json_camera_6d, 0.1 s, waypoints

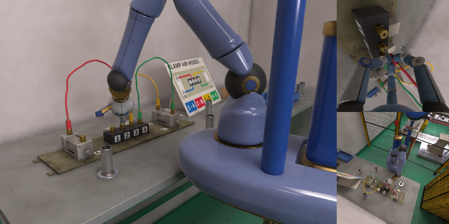R -182 8 1065, -12 43 90, -16 -90 41, 6, tips 0 -11 143, 12 2 143, -11 2 143. Base. Camera 428, -1 -96 -29
{"arm": {"position": [-0.182, 0.008, 1.065], "rotation": [-0.980, 0.090, -0.178, -0.156, -0.900, 0.407], "gripper": 0.006, "thumb": [0.000, -0.011, 0.143], "index": [0.012, 0.002, 0.143], "middle": [-0.011, 0.002, 0.143]}, "base": [0.000, 0.000, 0.000]}

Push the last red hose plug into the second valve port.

{"arm": {"position": [-0.183, 0.019, 1.069], "rotation": [-0.980, 0.091, -0.177, -0.156, -0.901, 0.404], "gripper": 0.001, "thumb": [0.000, -0.011, 0.143], "index": [-0.007, -0.001, 0.132], "middle": [0.008, 0.001, 0.132]}, "base": [-0.001, 0.000, 0.000]}
